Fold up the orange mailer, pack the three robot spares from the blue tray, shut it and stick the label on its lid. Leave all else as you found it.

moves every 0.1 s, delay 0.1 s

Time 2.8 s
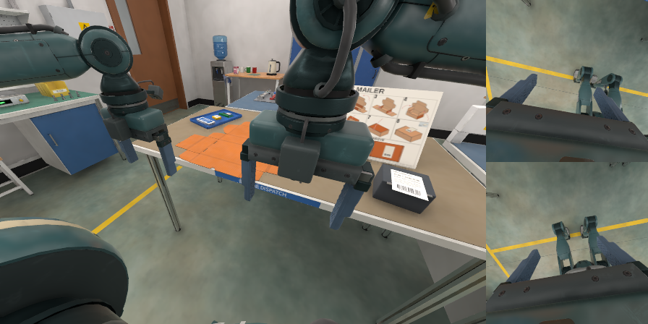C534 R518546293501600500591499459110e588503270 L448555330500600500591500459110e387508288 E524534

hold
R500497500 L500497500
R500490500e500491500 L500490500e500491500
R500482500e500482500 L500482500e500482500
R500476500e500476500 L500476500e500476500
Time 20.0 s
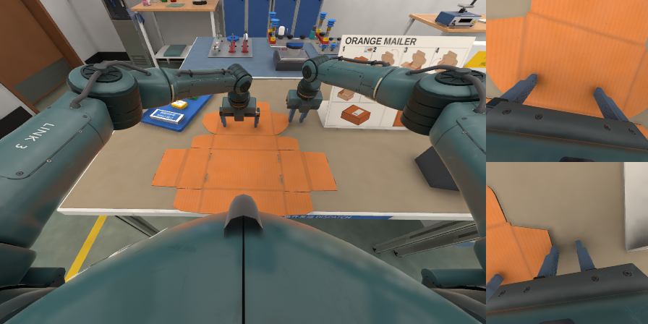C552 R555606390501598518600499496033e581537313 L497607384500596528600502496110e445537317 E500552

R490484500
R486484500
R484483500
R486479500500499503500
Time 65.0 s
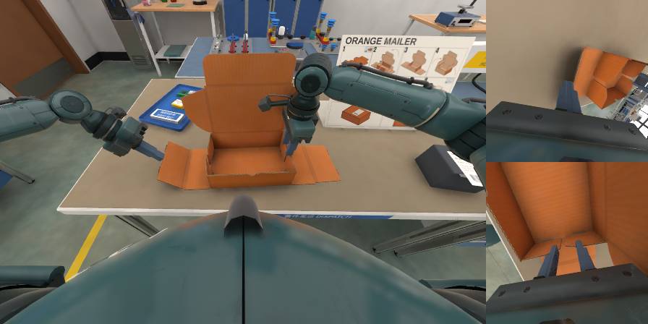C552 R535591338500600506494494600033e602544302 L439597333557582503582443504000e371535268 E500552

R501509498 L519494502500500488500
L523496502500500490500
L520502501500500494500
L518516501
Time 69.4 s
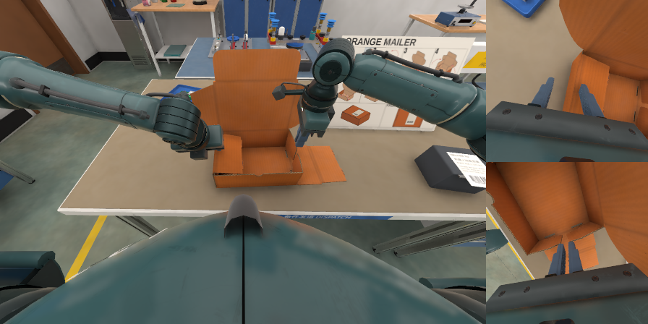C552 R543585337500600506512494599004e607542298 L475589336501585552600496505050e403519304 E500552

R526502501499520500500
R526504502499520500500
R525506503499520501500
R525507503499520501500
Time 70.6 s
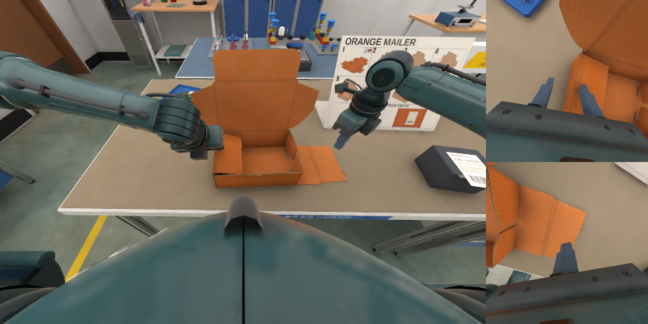C552 R574592339501600502585498553000e622543281 L475589336501585552600496505050e403519304 E500552

R516519503499520500500
R513522502499521501500
R510522502499520501500
R508521502499518500500
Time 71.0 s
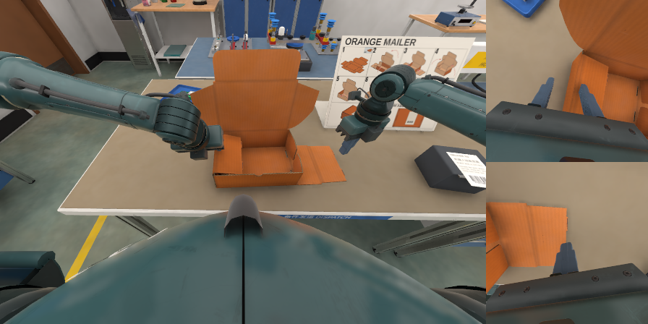C552 R581599340501600501597499525000e624545278 L476589336501585552600496505050e403519304 E500552

R506518502500515500500
R504515501500509500500
R503513501
R501513501
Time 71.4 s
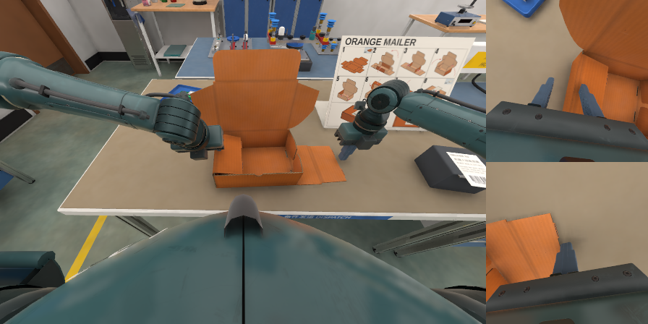C552 R584606340500600500600500504000e624547277 L476589336501585552600496505050e403519304 E500552

R500512501
R500508501
L499508500
hold
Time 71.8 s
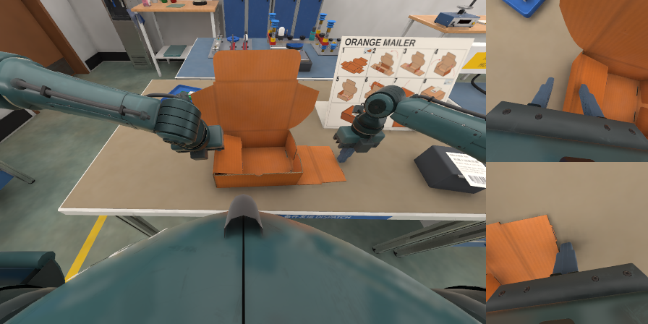C552 R584609341501600500600499504000e624548278 L476589336501585553600495505050e403519304 E500552

hold
R497506500 L501506501494500504508
R494504500 L504505502491500505510
L508507503493501504500e516496508
L509511502
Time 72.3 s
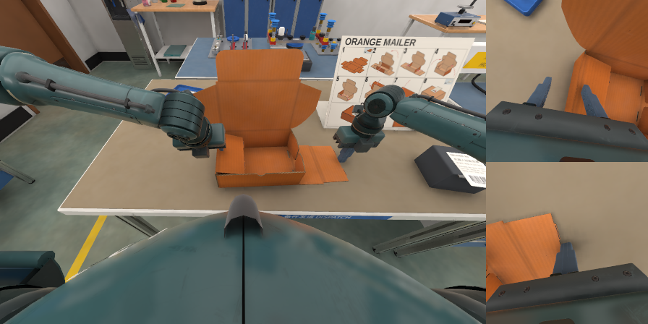C552 R584609340501600500600499504000e623548278 L476589337499588548600499505059e405518305 E500552

L511518502
L507522501499500501493
L503525501
L501524501499500501483
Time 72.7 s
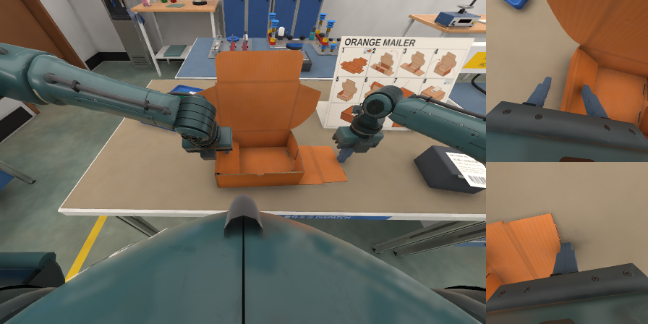C552 R584609340501600500600499504000e623548278 L480594337498589546600500504055e410520308 E500552

L500521501
L501519501499499500488
L501519501
L500518500
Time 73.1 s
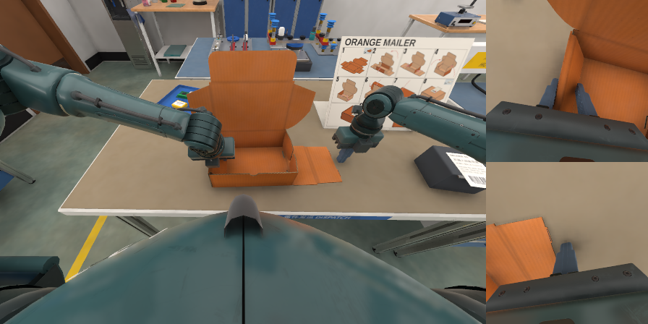C552 R584609340501600500600499504000e623548278 L481602337497589546600501504032e412525310 E500552

L499512500500500500486
hold
hold
hold
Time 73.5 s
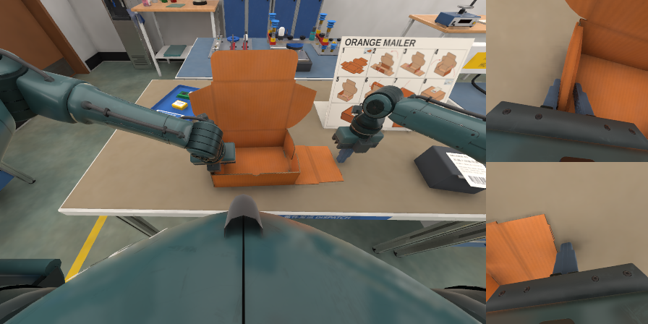C552 R584609340501600500600499504000e623549278 L481606337498589546600500505025e412527310 E500552

L499504501499500502490e503497501
Re500499501 L499503501499500502490
L498502500499500502490
L498501500499500501490
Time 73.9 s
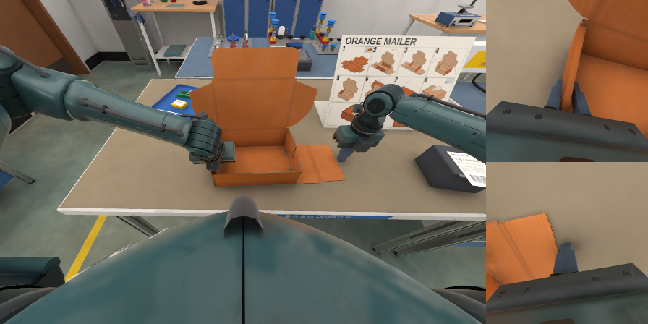C552 R583608340501600500600499504000e623548278 L481605337498589546600500505019e413526310 E500552

L498500500499500501493
L499500501499500501495
L499501501500500501495
L499503501500500501495
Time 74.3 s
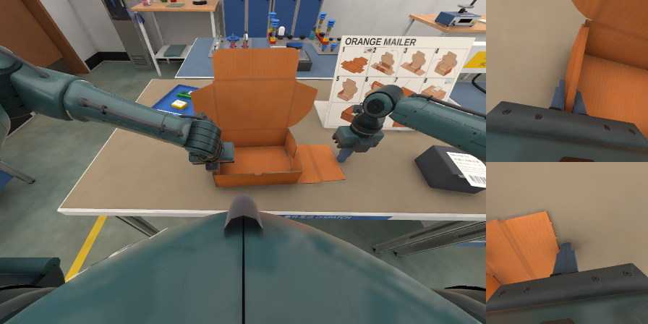C552 R583609340501600500600499504000e623547278 L480605337498589546600501504009e412526310 E500552

hold
hold
L499521499499500500508
L498536498
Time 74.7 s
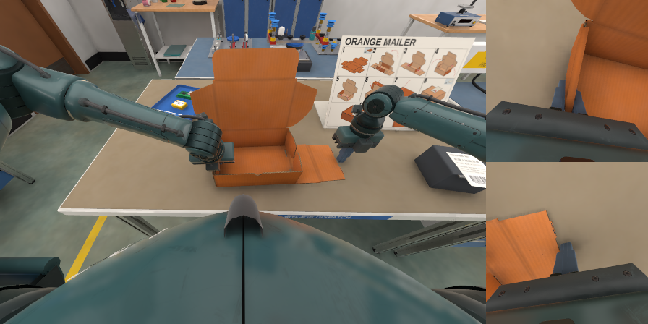C552 R583609340501600500600499504000e623548278 L480605337497589546600501504009e413526310 E500552

R497504501 L498538498
hold
R500502502500500500500 L500501504502500500500
hold
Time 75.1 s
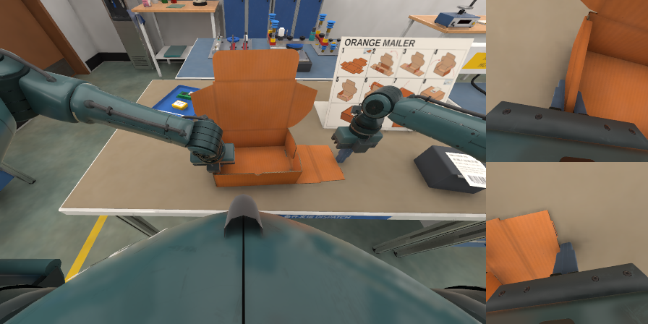C551 R583609341501600500600499504000e623548279 L480608337497591542600501504010e413528311 E500552

L500501505
hold
hold
hold
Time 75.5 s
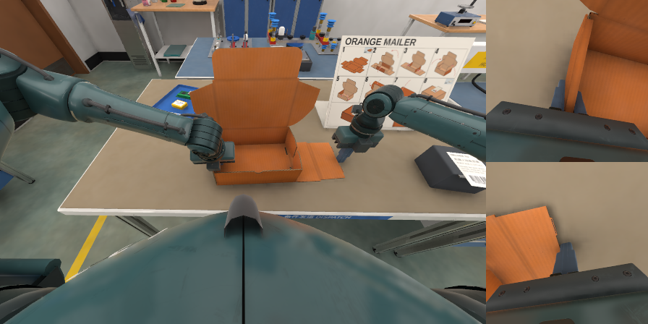C552 R583609340501600500600499504000e624548278 L480607337497590543600501504010e413527310 E500552

R501502508 L499507501504500501490
R501502512500499501500 L499509501506499502500
R499502511 L499510501
R498502506 L499511501
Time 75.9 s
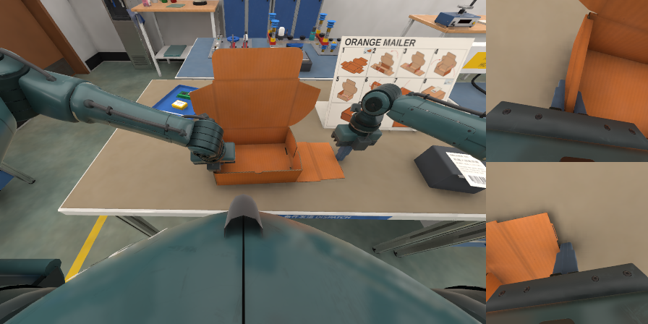C552 R583609343500600500600500504000e623548279 L480607337496590544600502504009e413527311 E500552

R495502503
R493502501
R494499501500499501500 L499511501505499501500
R495497500500499503500
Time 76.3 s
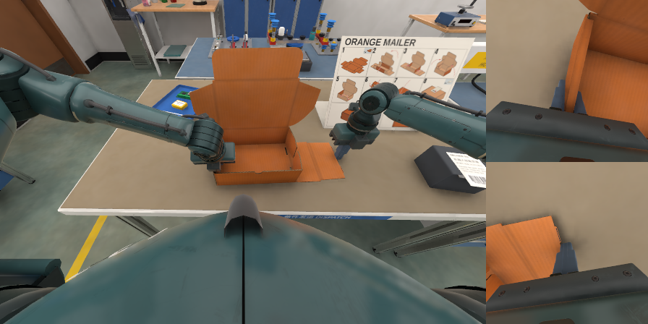C552 R582609343501600500600499504000e622548281 L480607337496590544600502504009e413527310 E500552

R495494500499500510500
R494491500499500517500
R492489500499499521500
R491487500499499521500
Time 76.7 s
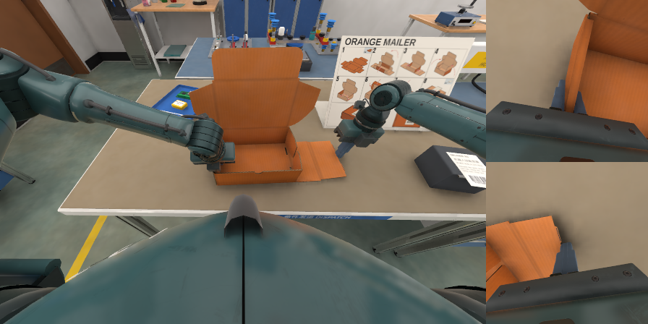C552 R581606343485599500599515504000e623548278 L480606337496590544600502504009e413527310 E500552

R489487500499499521500
R487487500499500522500
R485487500499500522500
R484488500499499520500
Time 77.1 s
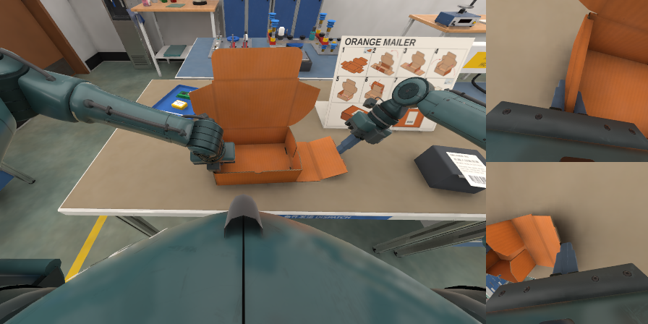C552 R579601343457590498590543504000e625548274 L480607337496590544600502505009e413527310 E500552

R488493500499499513500
R494498501500500506500
hold
hold
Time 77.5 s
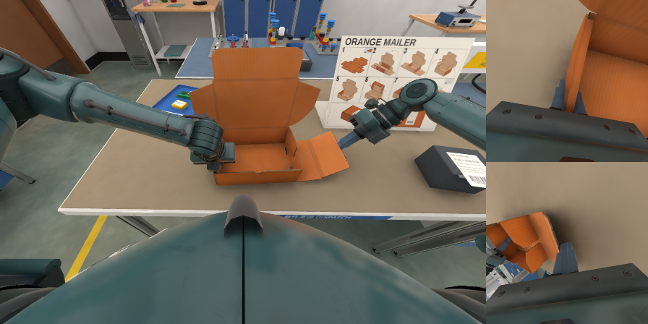C552 R575598343444583498583556504000e626550273 L480606337496590544600502505009e413527310 E500552

R492497500499500507500
R485494500499499514500e500500499
R481495500499499512500e499502500
R482501500500500507500
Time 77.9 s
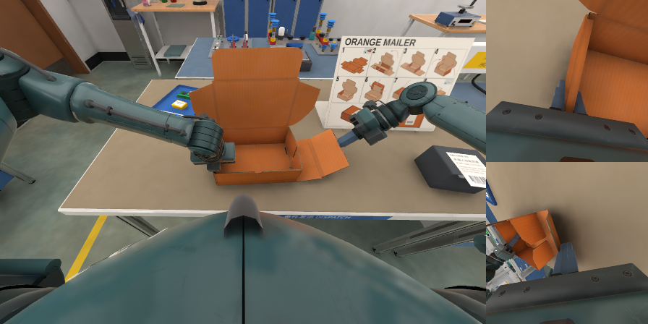C552 R572597343435576497576565504000e626550272 L480607337496590544600502505009e413528310 E500552

R483517500
R483528500500500500500
R484512500502501494500
R488486500504503488500
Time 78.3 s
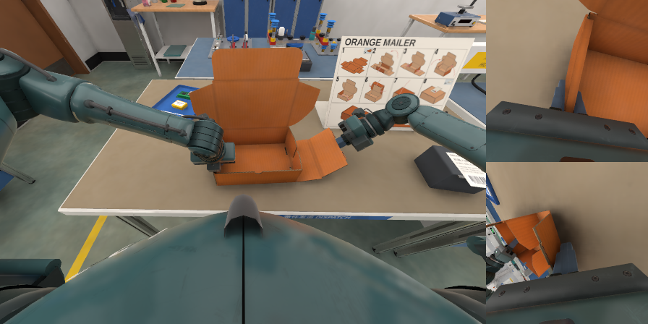C552 R565604343433574497574567504000e625553273 L480607337496590544600502505009e413527310 E500552

R488474499507505485500
R486477499508505485510 L499511501
R485481500508505485507
R484484500508504485515
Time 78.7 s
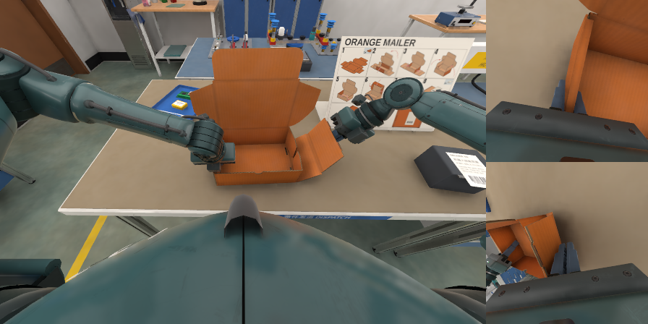C552 R560594343450586510587550505007e626549273 L480607337496590544600502504009e413527310 E500552

R484487500508504485500
R485490499509503485532
R485493500509503486500
R486495500510502486535
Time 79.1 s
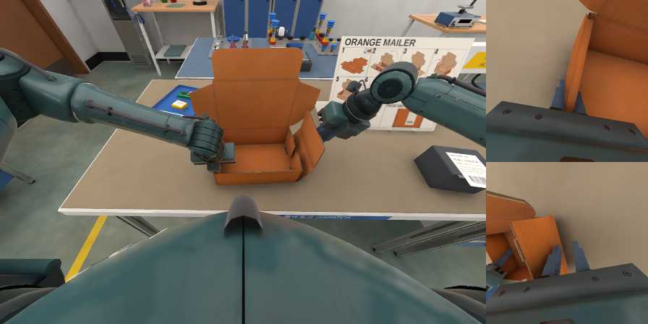C552 R554588342471593524596529505027e624545277 L480607337496590544600502504009e413527310 E500552

R487497500510502486500
R489499500511502486540
R492502500511501487500e490498514
R493504500511500489500e492499511
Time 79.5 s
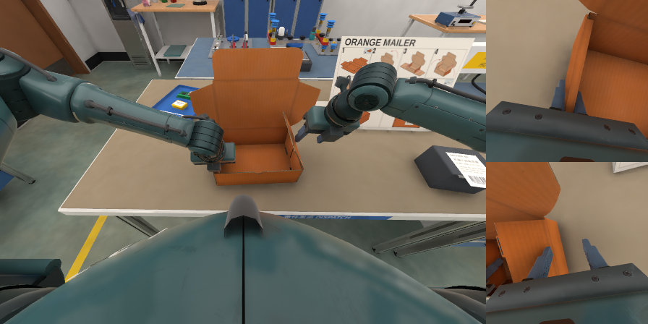C552 R549586342491591539600508504062e620545284 L480607337496590544600502505009e413527310 E500552

R489508499507499494500
R484512499
R485516499499499500494
R487518499499500500484
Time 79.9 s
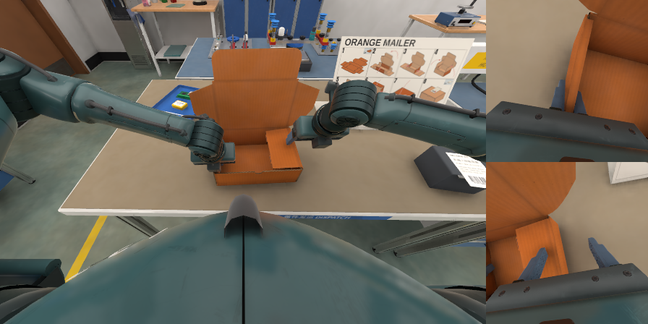C552 R545588342498588548600500505080e617545288 L480607337496590543600502505009e413528311 E500552

R490520499
R492525499497499499483
R493529498
R496532498496499498485
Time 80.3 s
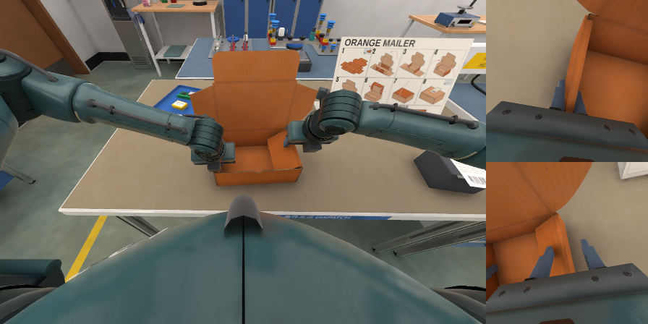C552 R541593342497587548600501505052e614548291 L480608337496591542600502505009e413528311 E500552

R498522500
R498520500499500499488
R500519501
R502518501
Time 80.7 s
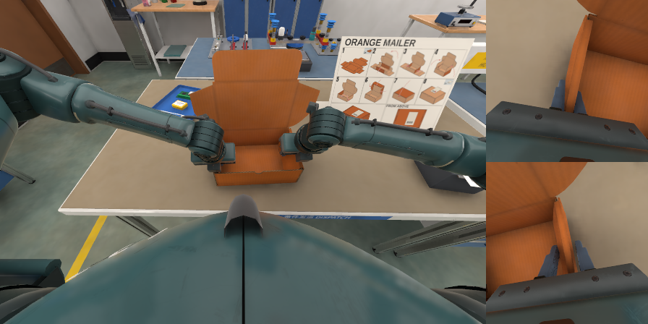C552 R539601342497588548600501506032e612552291 L480607337496590544600502505009e413528311 E500552

R503514501
R504510501498501498486
R505507501
hold
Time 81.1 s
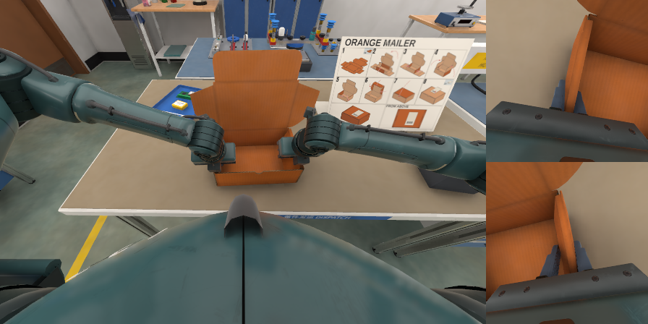C552 R538604341496588548600502506027e611554291 L481607337496590543600502505009e413528311 E500552

hold
R506506501499501497490
R506505501499501497490
R506504501499500497490
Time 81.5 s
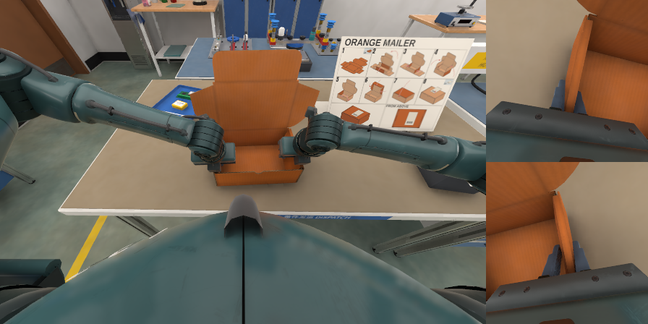C552 R539604342495588548600503505022e612554291 L480607337496590543600502505009e413528311 E500552

R506504501499500497490
R505504501499500497490
R505504501499500497491
R504505501499500497492
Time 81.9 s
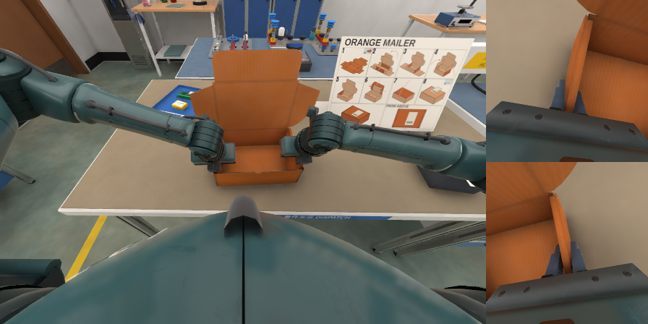C552 R539603342495588548600502505014e612554290 L480607337496590543600502505009e413528311 E500552

R503507501499500498494
R502507501499500499495
R502508501499500499495
R501507501499500499495
hold
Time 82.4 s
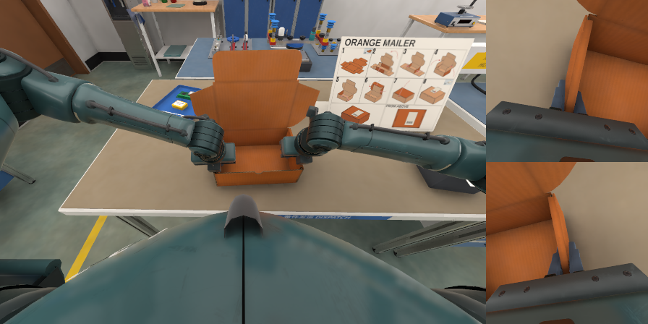C552 R540604342497588548600500505009e612554291 L480607337496590543600502505009e413528311 E500552

R501507501
hold
R501517501499500501508
R501533500e499509497
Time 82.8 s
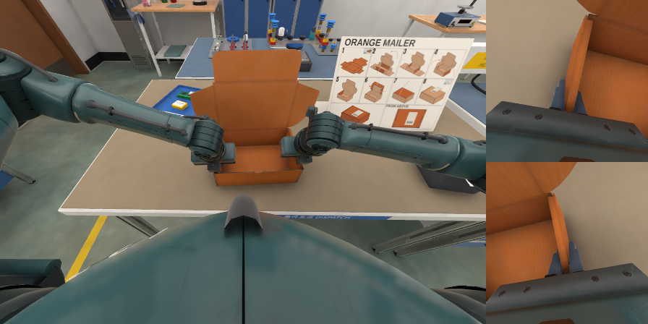C552 R540604342498588548600499505009e612554291 L480607337496590543600502505009e413528311 E500552

R501539500
R502533499499501500508
R501502502500500500500 L501502502499500500500
R501502503500500500500
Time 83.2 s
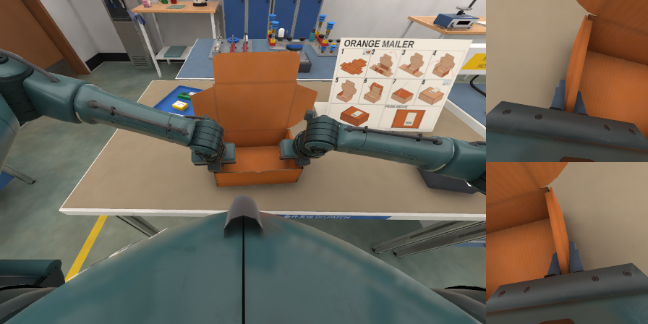C551 R540607342497589545600500506010e612554292 L480608337496591542600502505009e414528311 E500552

R500501505 L500502502
hold
hold
R485502505501502500490 L486500507501502500500
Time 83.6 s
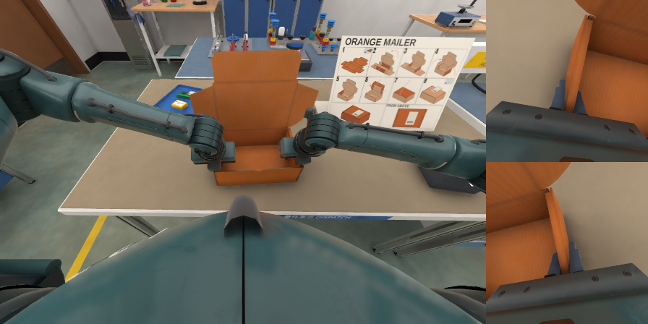C552 R540606342497589545600500506010e612554291 L480607337496591541600502506009e413528310 E500552

R470501509501503500500 L471499515501503500500
R462500512501504500500 L462497519501504500500e468493482
R462498511500503501500 L463496518501503500500e470492481
R464497511500503501500 L465495518500503500500e473494481
